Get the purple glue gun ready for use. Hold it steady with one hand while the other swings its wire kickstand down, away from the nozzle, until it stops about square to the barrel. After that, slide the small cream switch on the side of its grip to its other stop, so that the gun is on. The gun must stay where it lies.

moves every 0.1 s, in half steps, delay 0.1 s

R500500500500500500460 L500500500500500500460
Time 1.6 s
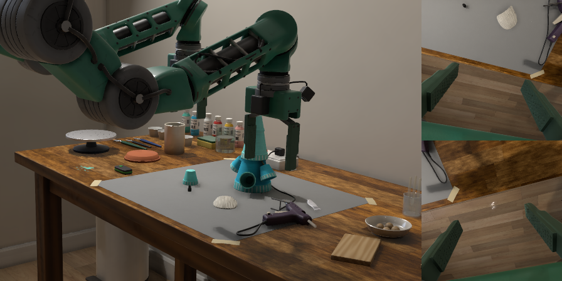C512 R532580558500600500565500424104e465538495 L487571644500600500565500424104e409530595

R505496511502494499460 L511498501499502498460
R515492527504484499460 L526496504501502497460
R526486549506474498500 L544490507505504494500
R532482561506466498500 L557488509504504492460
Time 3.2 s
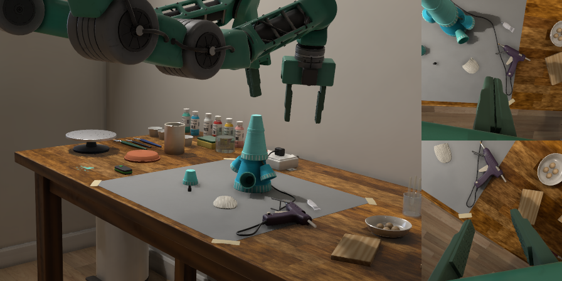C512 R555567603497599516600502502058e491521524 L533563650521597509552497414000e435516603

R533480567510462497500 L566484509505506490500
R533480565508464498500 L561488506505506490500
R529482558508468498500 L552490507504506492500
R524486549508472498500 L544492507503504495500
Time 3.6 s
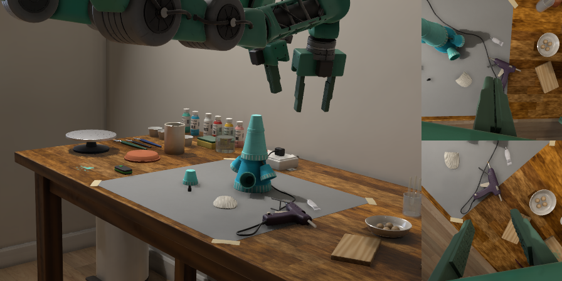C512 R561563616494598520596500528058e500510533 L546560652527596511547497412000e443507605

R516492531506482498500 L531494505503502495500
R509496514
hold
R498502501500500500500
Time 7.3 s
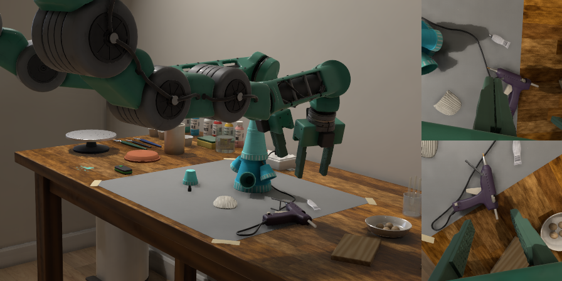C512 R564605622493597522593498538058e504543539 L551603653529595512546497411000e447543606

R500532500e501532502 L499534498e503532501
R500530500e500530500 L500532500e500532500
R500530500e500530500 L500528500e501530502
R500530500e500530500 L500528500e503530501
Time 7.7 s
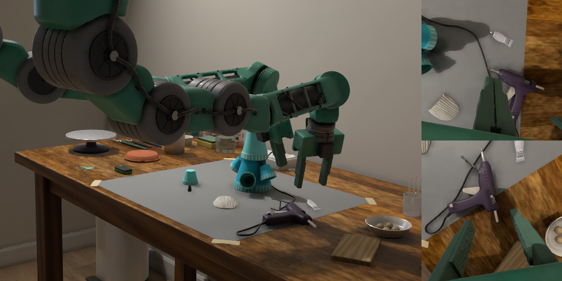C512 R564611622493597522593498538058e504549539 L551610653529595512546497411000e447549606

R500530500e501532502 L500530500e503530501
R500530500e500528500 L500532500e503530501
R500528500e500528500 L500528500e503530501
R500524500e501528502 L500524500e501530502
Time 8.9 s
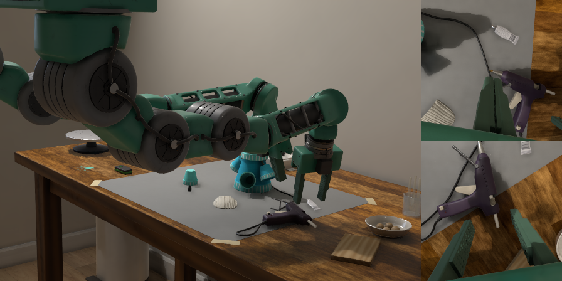C512 R564620622493597522593498538058e504560539 L551619653529595512546497411000e447560606

R493548498 L495546497
R494550502 L496548499
R498548507 L498546501
R499542509500500500469 L500540500
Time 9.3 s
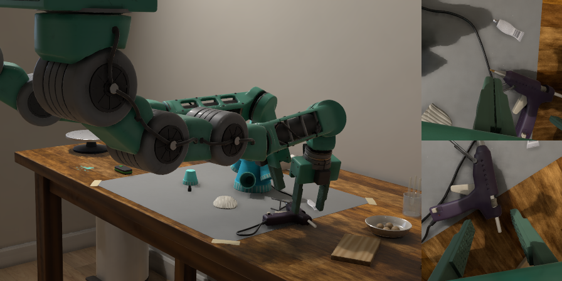C512 R563628622493597522593498538058e504563538 L551626653529595512546497411000e446562606

R499530509 L500530500
R497522505 L502520499500502500500
R499512503
L500504500
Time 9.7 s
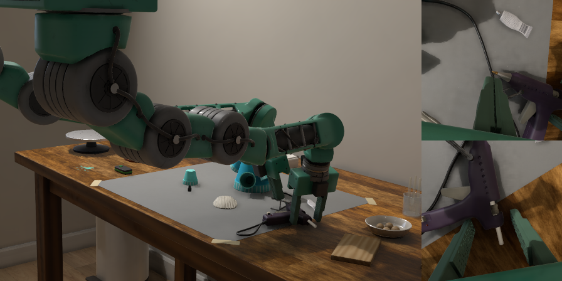C512 R562635623493597522592498538055e504562540 L551632653529595512546497411000e446563606

R502500499
hold
hold
L500500500
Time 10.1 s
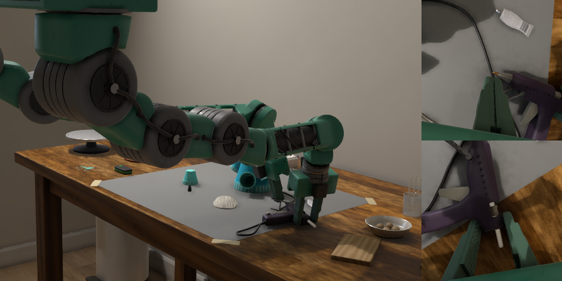C512 R562636623493597522593498538036e504563540 L551633653529595512545497411000e447563606

hold
hold
L496500493500498500500
L492500488
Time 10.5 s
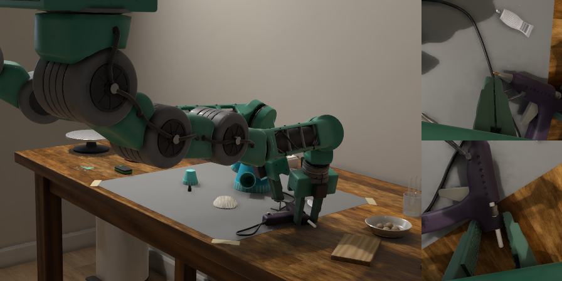C512 R563636623493597522593498538035e504563540 L551633653529595512545497411000e447563606

L488500483
L486500483
L485500479
L484502476
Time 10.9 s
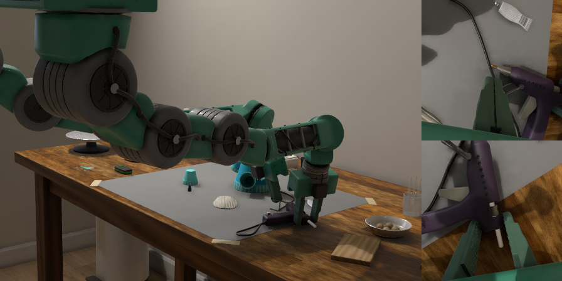C512 R563636623493597522592498538035e504563540 L549632650529595512546497411000e444568604

L488502474
L492502475
L497502476
L497502478
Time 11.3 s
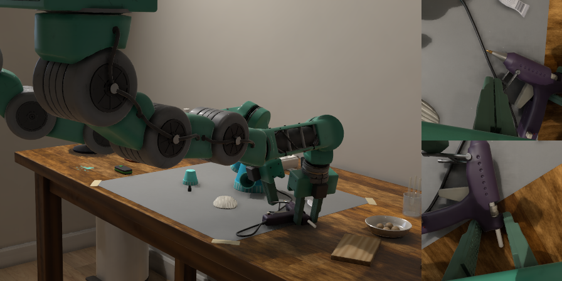C512 R562636623493597522592498538035e504563540 L546633645529595512546497411000e440574601

L500502481
L500502485
hold
hold
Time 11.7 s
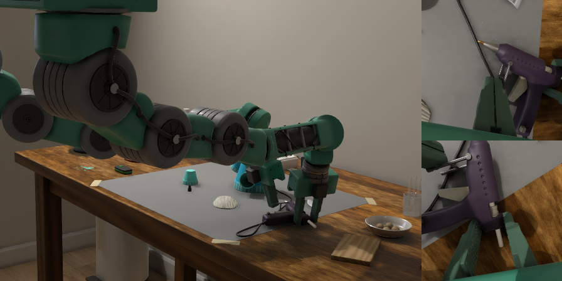C512 R562636623493597522592498538035e504563540 L546633641529595512546497411000e440576599

hold
L494492500494502502500
L485482498491504505500
L474472489490506507500
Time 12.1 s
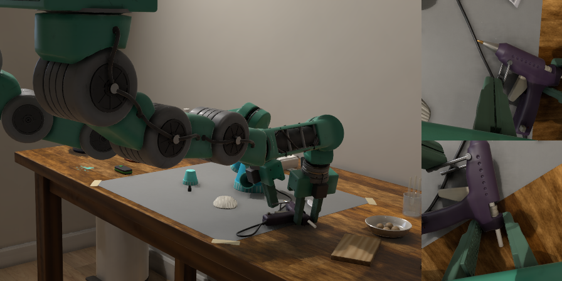C512 R563635623493597522592498538035e504563540 L546633641529595511546496411000e439576599

L464470473486508509500
L467480447483512512500
L474492431481514514500
L482500422479512515500
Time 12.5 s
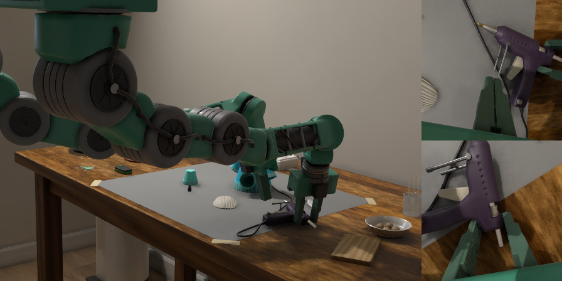C512 R562635623493597522592498538035e504562540 L540628636524597501541490409000e438576599

L484502421481512514500
L485502431483510512500
L487506445486510509500
L492512469490506507500
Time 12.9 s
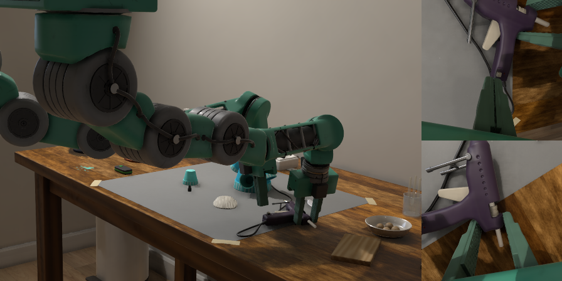C512 R563635623493597522592498538035e504562540 L536628621515598487535483408000e439575597

L498518488494504506500
L501514497
hold
hold
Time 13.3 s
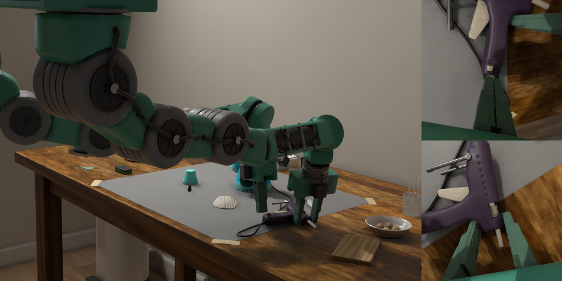C512 R563635623493597522593498538035e504563540 L536630617510598482533479408000e440574597

L503504501
L505508503499502498500
L508508506
L510504505
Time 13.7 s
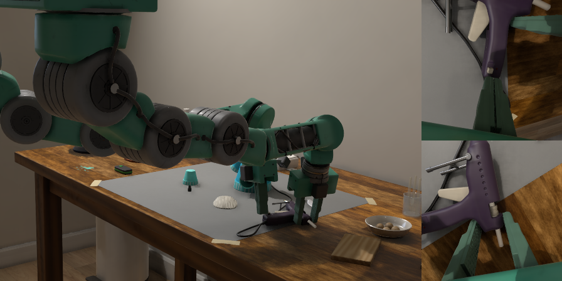C512 R563635623493597522593498538035e504563540 L536632617511598481532479408000e440574597

L512498505
L509500503
L509500503
L507500502
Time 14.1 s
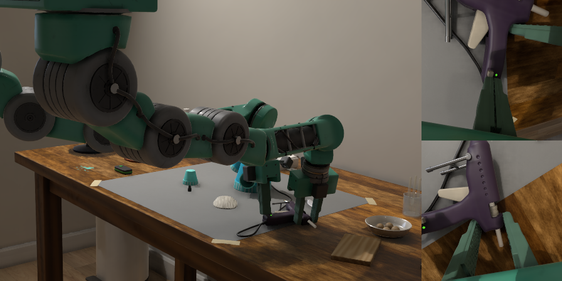C512 R563636623493597522593498538035e504562540 L538632618511598481532479408000e442572598

hold
hold
R498500501500500500523 L492488496500498500500
L484472495500498500540
R500500500 L477450499500500500540
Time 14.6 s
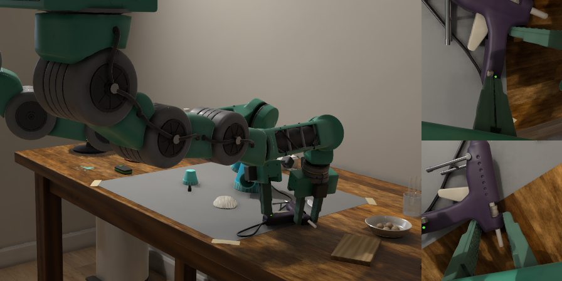C512 R563635623493597522593498538035e504563540 L538631618511598481532479408000e442571598

L475432506500500500540
L474414510500500500540
L472408511499500503540
R500500500 L474412510499500503540
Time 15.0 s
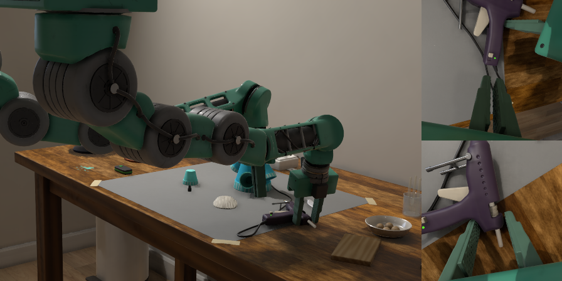C512 R563636623493597522593498538044e504562540 L534618619512598482532479408011e439572598

R500498500500500500540 L478422509501500502540
R501488497500500500540 L481440508501500502540
R502474493500500500540 L487456506498500501540
R505452488499500498533 L493476504498500501540
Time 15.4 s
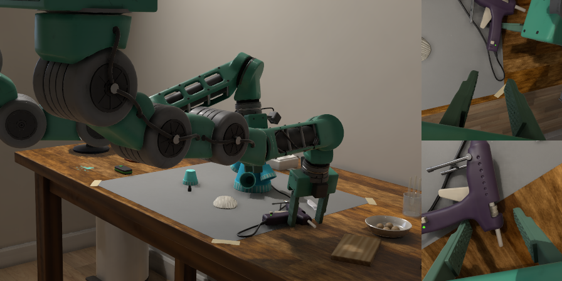C512 R562635623493597522593498538071e504563540 L529603621511598482533479408046e438568599

R506434486 L496490501500500500540
R507416481500500500500 L499498498501500502540
R506408479
R506406479
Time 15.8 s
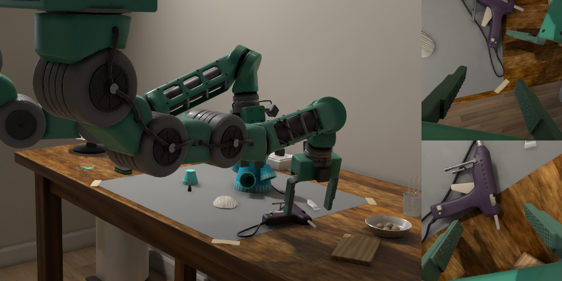C512 R564623620494597522593498538104e503563537 L528600621511598481533479408082e438567599

R505414482
R503430484
R504446486
R504468492
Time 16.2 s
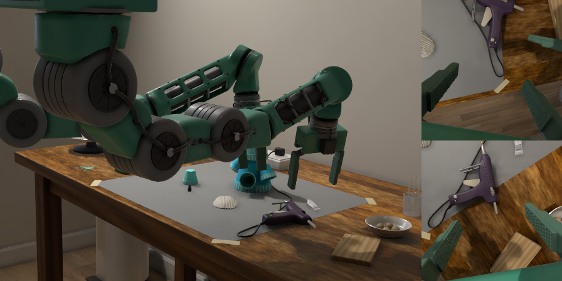C512 R565606617493597522593498538104e504559536 L528600621511598481533479408104e438566599

R501488497
hold
hold
hold
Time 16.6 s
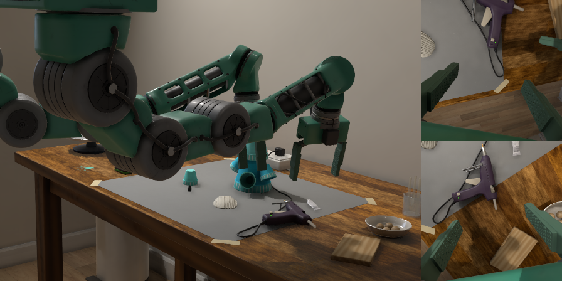C512 R565602616493597522593498538104e504557536 L528600621511598481533479408104e438566599

hold
hold
hold
hold
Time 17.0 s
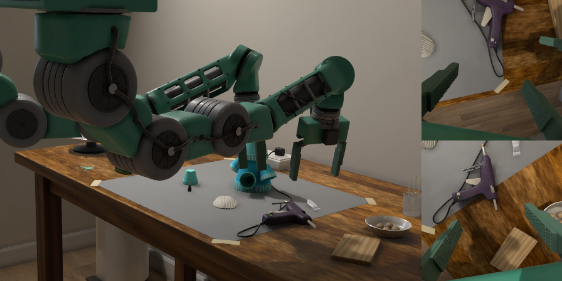C512 R565602616493597522593498538104e504557536 L528600621511598481533479408104e438566599

hold
hold
hold
hold
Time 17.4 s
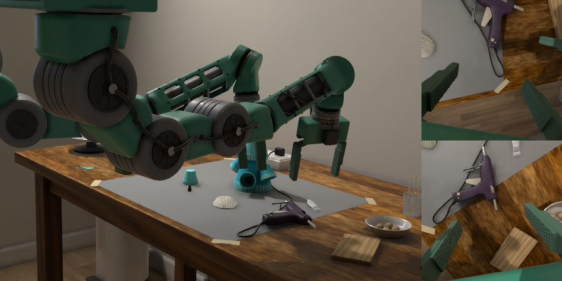C512 R565602616493597522593498538104e504557536 L528600621511598481533479408104e438566599

hold
hold
hold
hold
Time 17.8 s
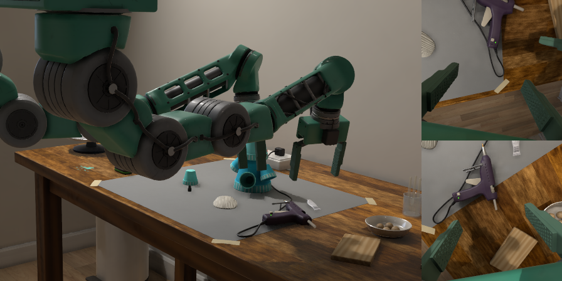C512 R565602616493597522593498538104e504557536 L528600621511598481533479408104e438566599

done
